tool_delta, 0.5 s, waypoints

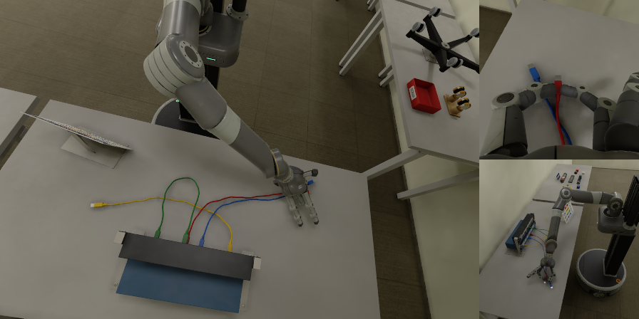R 419 796 235, 74 66 -13, -8 -10 -99, 6, tips 0 -17 159, 30 124 158, 0 12 161, -30 126 155. Base. Camera 820, 16 90 41, 98 -18 0

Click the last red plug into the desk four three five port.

R472514407457494543494t500517489i500502499m500473482r500500500 B500500500
